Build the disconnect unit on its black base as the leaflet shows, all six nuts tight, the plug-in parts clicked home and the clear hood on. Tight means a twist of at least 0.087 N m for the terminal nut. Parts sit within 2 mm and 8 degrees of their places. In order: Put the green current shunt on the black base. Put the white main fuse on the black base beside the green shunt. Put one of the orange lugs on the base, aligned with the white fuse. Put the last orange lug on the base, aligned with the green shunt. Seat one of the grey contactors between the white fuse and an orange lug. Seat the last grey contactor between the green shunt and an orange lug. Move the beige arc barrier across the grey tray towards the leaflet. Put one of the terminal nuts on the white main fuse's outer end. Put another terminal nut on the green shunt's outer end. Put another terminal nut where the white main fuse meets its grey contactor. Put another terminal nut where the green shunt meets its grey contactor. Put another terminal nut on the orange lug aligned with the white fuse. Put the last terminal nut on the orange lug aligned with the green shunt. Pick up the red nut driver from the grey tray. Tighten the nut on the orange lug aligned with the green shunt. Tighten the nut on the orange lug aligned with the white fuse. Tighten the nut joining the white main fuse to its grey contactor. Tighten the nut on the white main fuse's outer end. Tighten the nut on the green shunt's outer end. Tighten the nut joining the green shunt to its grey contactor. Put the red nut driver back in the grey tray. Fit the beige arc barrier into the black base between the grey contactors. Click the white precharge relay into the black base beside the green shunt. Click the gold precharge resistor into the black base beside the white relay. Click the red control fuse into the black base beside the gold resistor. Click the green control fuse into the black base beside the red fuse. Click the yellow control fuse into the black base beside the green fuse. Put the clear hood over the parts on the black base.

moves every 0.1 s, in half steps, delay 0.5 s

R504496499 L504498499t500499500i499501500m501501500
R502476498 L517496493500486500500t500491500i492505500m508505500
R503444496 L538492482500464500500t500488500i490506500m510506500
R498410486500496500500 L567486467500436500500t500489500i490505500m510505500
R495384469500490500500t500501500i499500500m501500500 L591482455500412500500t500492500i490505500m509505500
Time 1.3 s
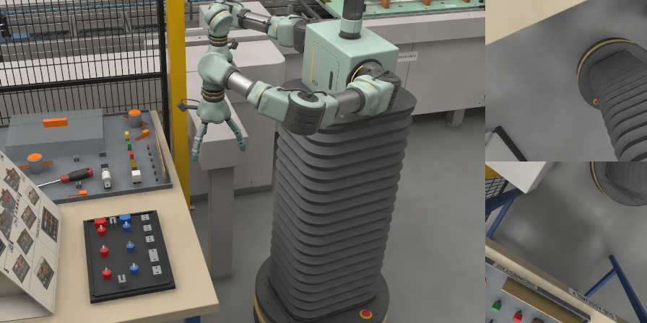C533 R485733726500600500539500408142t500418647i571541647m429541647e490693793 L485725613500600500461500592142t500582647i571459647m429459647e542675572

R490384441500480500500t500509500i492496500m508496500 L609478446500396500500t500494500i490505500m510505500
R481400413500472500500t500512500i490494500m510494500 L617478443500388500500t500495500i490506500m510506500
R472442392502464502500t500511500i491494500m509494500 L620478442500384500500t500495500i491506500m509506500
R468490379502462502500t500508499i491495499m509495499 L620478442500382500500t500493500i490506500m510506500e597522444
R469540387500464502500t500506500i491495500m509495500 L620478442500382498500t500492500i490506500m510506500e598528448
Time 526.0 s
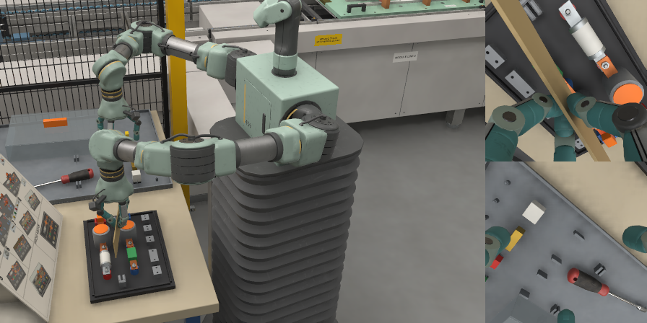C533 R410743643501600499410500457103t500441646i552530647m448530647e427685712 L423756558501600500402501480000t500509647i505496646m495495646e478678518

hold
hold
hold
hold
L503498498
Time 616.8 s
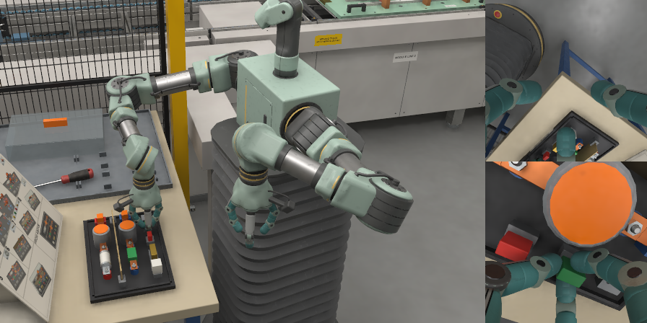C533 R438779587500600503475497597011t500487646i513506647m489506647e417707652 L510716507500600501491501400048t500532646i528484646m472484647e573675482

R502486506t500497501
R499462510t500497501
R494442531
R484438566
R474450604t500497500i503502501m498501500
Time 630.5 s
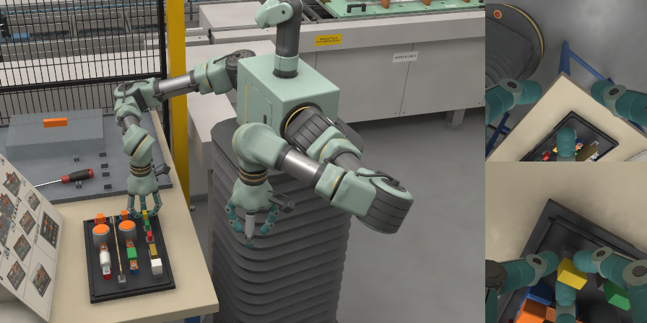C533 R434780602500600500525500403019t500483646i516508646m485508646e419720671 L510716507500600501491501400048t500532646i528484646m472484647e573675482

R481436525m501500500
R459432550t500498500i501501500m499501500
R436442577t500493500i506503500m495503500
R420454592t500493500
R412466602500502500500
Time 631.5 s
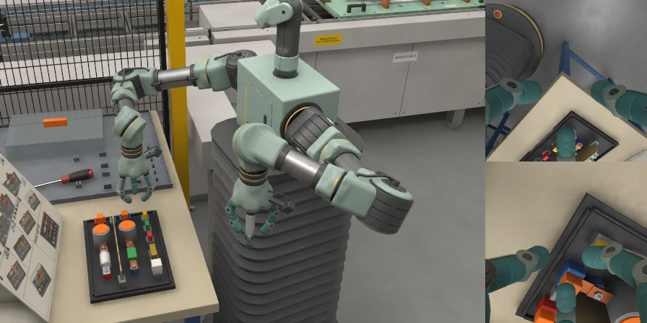C533 R424768613500600500525500403037t500473647i523513646m477513647e418710685 L510716507500600501491501400048t500532646i528484646m472484647e573675482

R422498591
R435508575
R457514551
R478510529
R493504512
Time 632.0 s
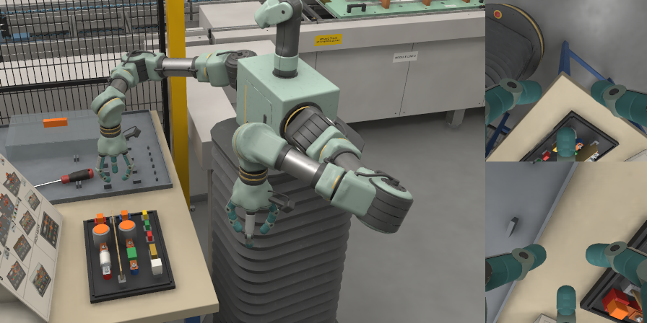C533 R406764633500600500524500403039t500472647i524514647m476514647e423704703 L510716507500600501491501400048t500532646i528484646m472484647e573675482

hold
hold
hold
hold
hold
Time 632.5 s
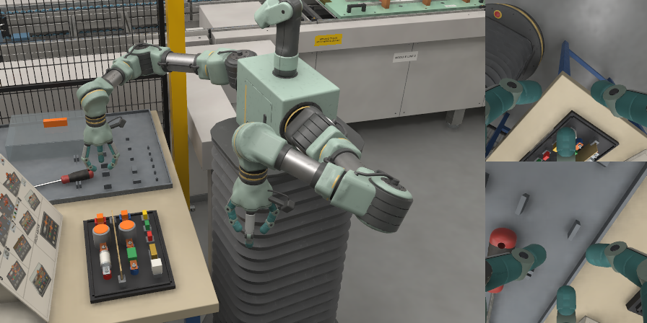C533 R395765645500600500524500403040t500472647i524514647m476514647e425704709 L510716507500600500491500400048t500532646i528484646m472484647e573675482

R502498499
hold
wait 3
B501494500
B502482500
R501498504 B504465500
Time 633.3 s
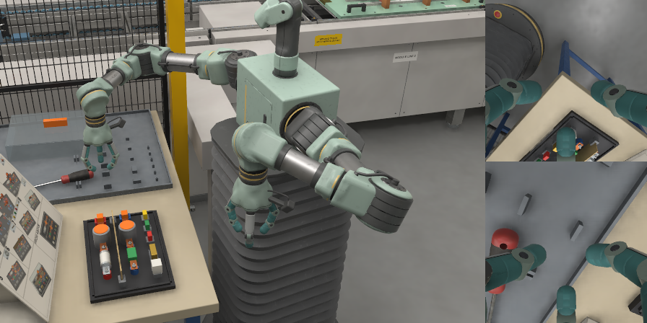C533 R395766645500600500524500403040t500472647i524514647m476514647e425704708 L510716507500600501491501400048t500532646i528484646m472484647e573675482

B505453499
B506447499
B505450499
B505459500
B503474500
hold
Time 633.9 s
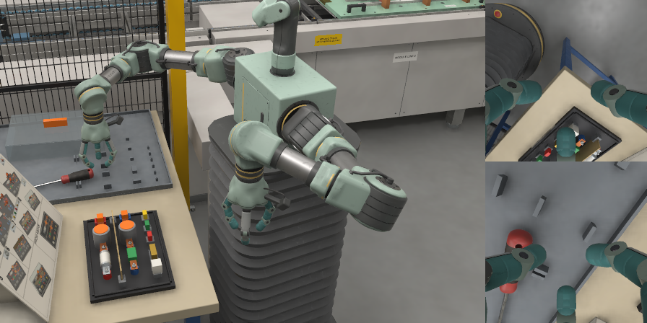C533 R390765653500600501524501403040t500472647i524514647m476514647e420704719 L504716515500600501491501400048t500532646i528484646m472484647e566674492

hold
hold
hold
hold
hold
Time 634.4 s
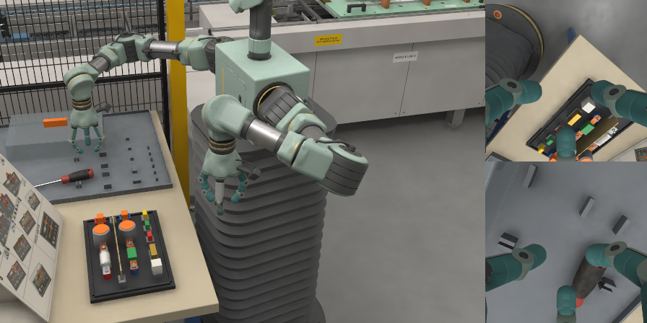C533 R379766671500600499523499403040t500472647i524514647m476514647e410703733 L493716533500600500491500400048t500532646i528484646m472484647e558676507

hold
hold
hold
R487490516
R466484540
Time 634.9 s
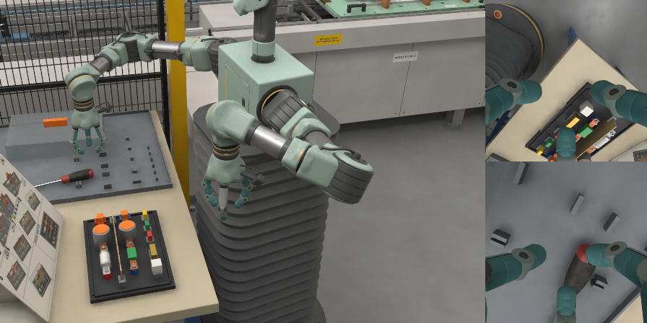C533 R380766669500600500523500403040t500472647i524514647m476514647e411704733 L494716531500600500491500400048t500532646i528484646m472484647e558675506

R439478567
R423472586
R413468597
R408464603
R408462603
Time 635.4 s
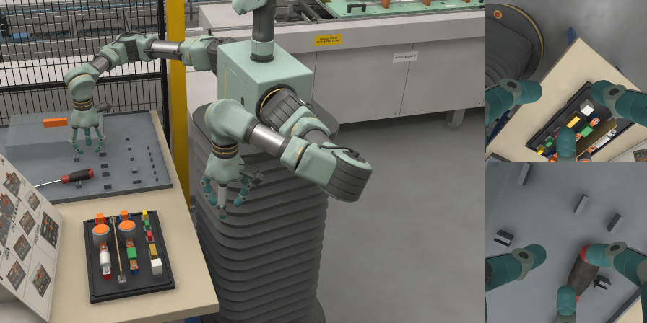C533 R379765671500600500524500403040t500472647i524514647m476514647e411703734 L495716531500600501491501400048t500532646i528484646m472484647e558675506

R405462603501502502500
R405466603
R408472600
R421486587
R439498570
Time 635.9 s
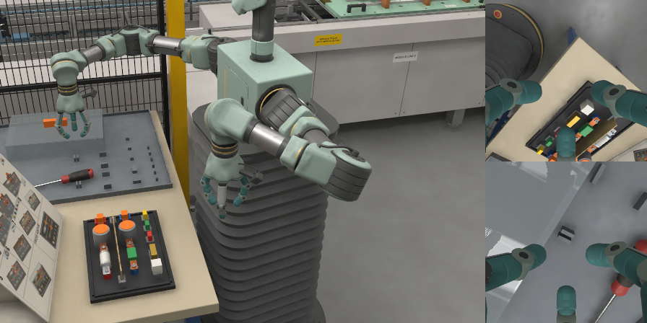C533 R362759689501600500523499403040t500472647i524514647m476514647e413698738 L494716531500600500491500400048t500532646i528484646m472484647e558675506

R463504545
hold
hold
hold
hold
